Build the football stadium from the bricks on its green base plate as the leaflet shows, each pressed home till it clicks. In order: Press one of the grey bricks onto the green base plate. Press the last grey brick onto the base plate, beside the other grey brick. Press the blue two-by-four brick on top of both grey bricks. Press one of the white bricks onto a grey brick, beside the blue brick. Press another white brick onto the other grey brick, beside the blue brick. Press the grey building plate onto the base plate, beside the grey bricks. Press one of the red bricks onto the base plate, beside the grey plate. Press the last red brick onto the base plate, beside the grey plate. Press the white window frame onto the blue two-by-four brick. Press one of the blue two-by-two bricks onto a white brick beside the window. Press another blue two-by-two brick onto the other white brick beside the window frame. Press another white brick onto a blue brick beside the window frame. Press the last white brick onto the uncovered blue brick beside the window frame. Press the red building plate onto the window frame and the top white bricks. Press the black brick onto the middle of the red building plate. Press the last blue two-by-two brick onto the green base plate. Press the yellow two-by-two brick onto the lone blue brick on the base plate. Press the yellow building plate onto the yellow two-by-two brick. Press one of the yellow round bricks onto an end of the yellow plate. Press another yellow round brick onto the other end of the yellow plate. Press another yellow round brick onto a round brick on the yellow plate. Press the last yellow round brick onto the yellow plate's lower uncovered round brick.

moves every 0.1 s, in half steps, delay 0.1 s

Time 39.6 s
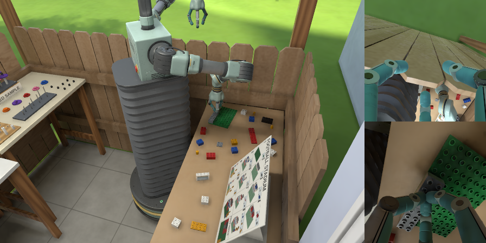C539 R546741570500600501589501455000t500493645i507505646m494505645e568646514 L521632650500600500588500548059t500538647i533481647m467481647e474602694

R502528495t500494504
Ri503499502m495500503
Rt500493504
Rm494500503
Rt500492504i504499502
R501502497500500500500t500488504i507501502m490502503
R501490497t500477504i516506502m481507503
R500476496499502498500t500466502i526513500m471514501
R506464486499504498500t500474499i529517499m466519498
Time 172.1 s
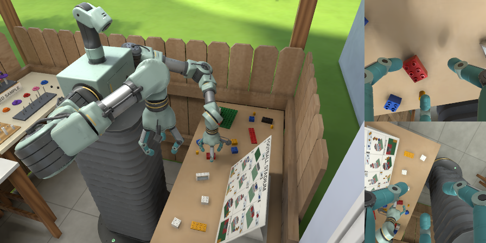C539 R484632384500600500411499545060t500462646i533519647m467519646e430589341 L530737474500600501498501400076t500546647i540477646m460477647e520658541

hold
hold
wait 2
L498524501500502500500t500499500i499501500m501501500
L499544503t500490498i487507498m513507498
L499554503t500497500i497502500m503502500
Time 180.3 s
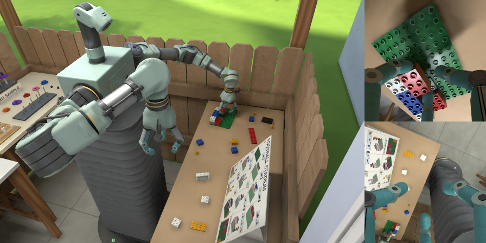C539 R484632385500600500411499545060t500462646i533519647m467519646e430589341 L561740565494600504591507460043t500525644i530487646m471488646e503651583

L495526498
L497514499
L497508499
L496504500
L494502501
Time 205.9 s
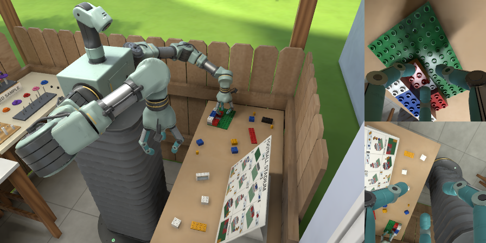C539 R484632385500600500411499545060t500462646i533519647m467519646e430589341 L557739563500600500589500455035t500525647i522488647m477487647e498650589

Lt500495500i495503500m505503500
Lt500495500i495503500m505503500
Lt500495500i494503500m505503500
Lt500495500i494503500m505503500
L497500499t500495500i494503499m505503499
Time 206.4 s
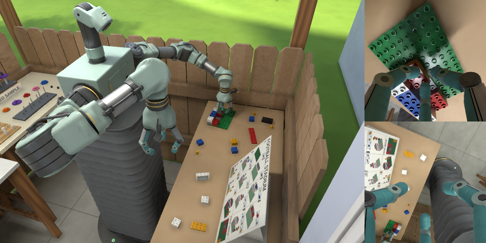C539 R484632385500600500411499545060t500462646i533519647m467519646e430589341 L557739563500600500589500455019t500518647i514492647m484491647e498650589

L493500499t500495500m505503499
L487500500i499501499m503502499
L480500501t500493497i490506495m510506495
L479500499t500498500i499501500m502501500
L479500499t500494497i493504496m507504496
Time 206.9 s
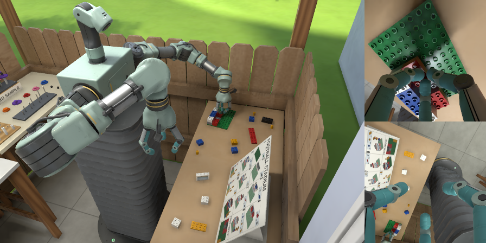C539 R484632385500600500411499545060t500462646i533519647m467519646e430589341 L555739563500600500589500455004t500510646i508496646m491495645e497650590

L482502500t500500501i502499502m499499502
L487502500i502499501
Lt500501501
hold
hold
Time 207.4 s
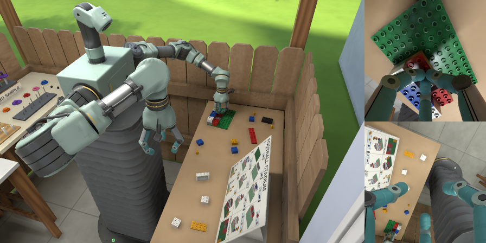C539 R484632385500600500411500545060t500462646i533519647m467519646e430589341 L552739563500600500589500455003t500509647i508495646m492495647e495649592

L497504499499500503500
L497514499
L497522499
L497526499
L496528500
L496530500
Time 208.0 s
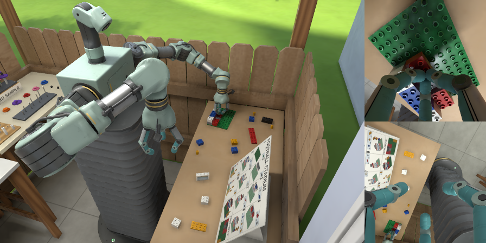C539 R483632385500600500411500545060t500462646i533519647m467519646e430589341 L552741564500600500590500455002t500510647i506496645m492496646e496650591

L495530498i503499503
L496532495
L496534495m498498501
L494536496i504500504
L493536495
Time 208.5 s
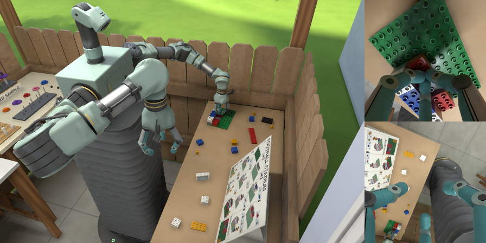C539 R483632384500600500411500545060t500462646i533519647m467519646e431589341 L552741564500600500590500456001t500509646i506495644m493496646e496651590

L493538495i505500505
Li506500506m497498502
hold
Li507500506
Li508500506
L492540493i509500507
Lt500501500i510500507
Li511500507m497497502
Li512500507
L500506500498502501500i513500507
L496508495t500501501i514500508
L493498495498502501500i514500507m498497502
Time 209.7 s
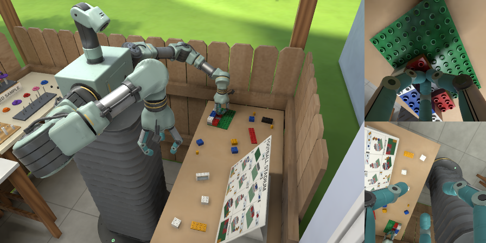C539 R483632384500600501411500545060t500462646i533519647m467519646e431589341 L552741564500600501590500456002t500510646i505495645m492496646e496651590

L492480497t500499500
L493472499i513501504
L496474502i508500502m501502499
Li494500497m502502499
Li490500495m502502498
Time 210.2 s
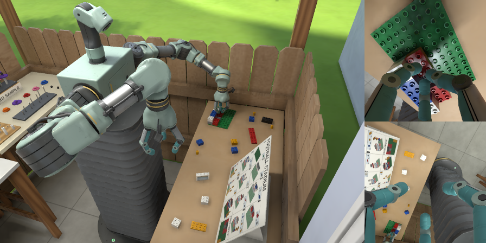C539 R484632385499600500411499545060t500462646i533519647m467519646e430589341 L552737563499600500589501455011t500509647i519496652m490493648e495648592

hold
hold
hold
hold
L498502501
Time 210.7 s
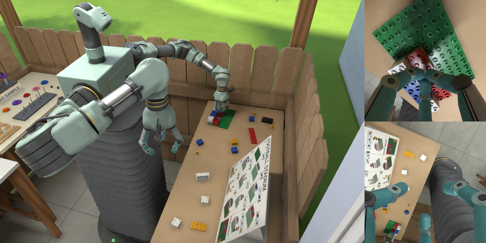C539 R484632385500600500411499545060t500462646i533519647m467519646e430589341 L552736563499600500589501455003t500509647i509496647m492495646e495648592

hold
hold
hold
L497486499t500504500i503498499m496498500
L496470497t500513500i510493499m489494500
L493454481500502500500t500521500i517489500m482490500
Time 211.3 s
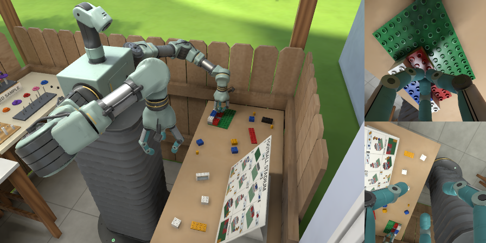C539 R484632385500600500411500545060t500462646i533519647m467519646e430589341 L552736563499600500589501455004t500510647i509495647m491495646e495648592

L486452458500506500500t500519500i517490501m483490501
L473462415500518500500
L460478379500530500500i506497500m494497500
L453496352500538500500
L452504344500542500500
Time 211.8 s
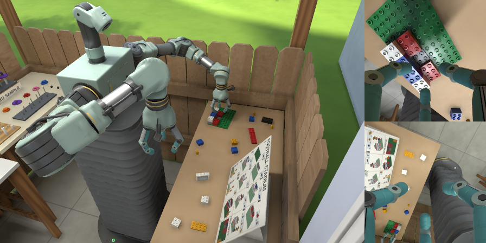C539 R484632385500600500411500545060t500462646i533519647m467519646e430589341 L548728552499600500585500448048t500532647i528484647m472484647e496645592

L451508342500542500500
L450510344500542500500
L450510344500542500500
L450510344500542500500
L450508344498542501500
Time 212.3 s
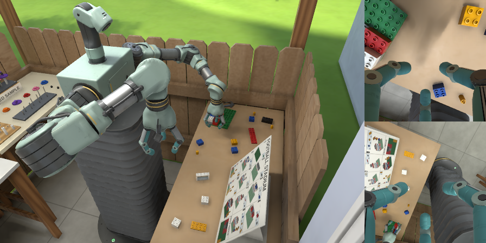C539 R484632385500600500411499545060t500462646i533519647m467519646e430589341 L538729518500600500565501424050t500533647i529484647m471484646e507651578

L450510344498542501500
L451510346500542500500
L452510344499542498500
L451510346499542498500
L451508346500542500500
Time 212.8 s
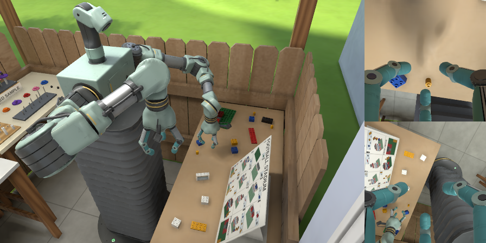C539 R484632385500600500411499545060t500462646i533519647m467519646e430589341 L528731484500600501537501407050t500533647i529484647m471484646e518657551

L451508346500542500500
L451508352500540500500
L461508381497530499500
L472506418497518499500
L485502459
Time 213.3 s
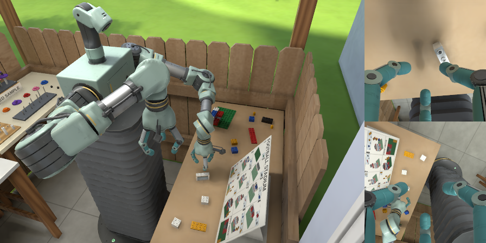C539 R484632384500600500411499545060t500462646i533519647m467519646e430589341 L518732451500600501508501400050t500533647i529484647m471484646e521659519

hold
hold
hold
hold
hold
